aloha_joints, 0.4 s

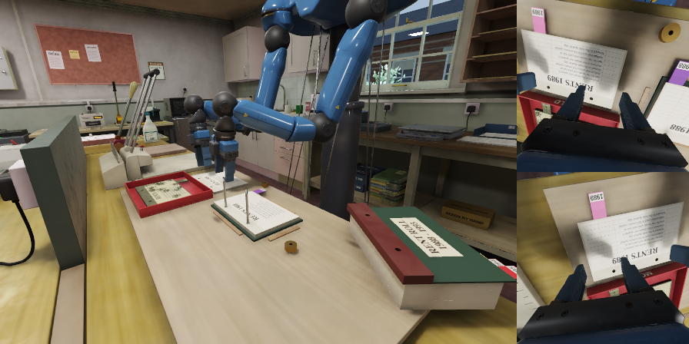R joints -4 12 101 12 -112 7, 496 -145 79, 0 19 -98, -2 98 19, 63. L joints -20 15 97 10 -108 25, 493 26 80, 1 -19 -98, -2 98 -19, 63. Torso joints 690. Base. Camera 807 727 321, -51 -80 -30, -84 55 -3
[-0.346, 0.261, 1.700, 0.181, -1.883, 0.430, 0.67, -0.069, 0.208, 1.770, 0.205, -1.956, 0.125, 0.67, 0.690, 0.000, 0.000, 0.000]

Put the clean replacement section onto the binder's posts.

[-0.356, 0.208, 1.754, 0.191, -1.877, 0.445, 0.67, -0.063, 0.164, 1.816, 0.217, -1.963, 0.126, 0.67, 0.690, 0.000, 0.000, 0.000]
